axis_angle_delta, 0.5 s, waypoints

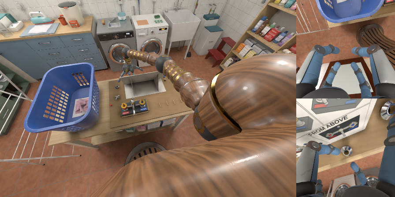R 866 -232 859, -3 1 -100, 99 13 -3, 53, tips 0 -36 167, 146 0 158, 0 36 167, -146 0 157. L 386 480 1306, 0 0 -100, 34 -94 0, 60, tips 0 40 178, 40 0 178, 0 -40 179, -40 0 178. Base. Head -28 58. Camera 98 -30 1657, 46 -25 -85, -47 -88 0

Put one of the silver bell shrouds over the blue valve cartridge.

right position: 0.1 0.5 -4.1; rotation: -0.33 -0.94 0.12 0.6; gripper: 5.3; thumb: 0.0 0.0 0.1; index: 0.0 0.0 0.0; middle: 0.0 0.1 0.0; ring: -0.1 0.0 0.0
left position: 0.0 0.0 0.0; gripper: 6.0; thumb: 0.0 0.0 0.0; index: 0.0 0.0 0.0; middle: 0.0 -0.1 0.0; ring: 0.0 0.0 0.0
base: 0.0 0.0 0.0
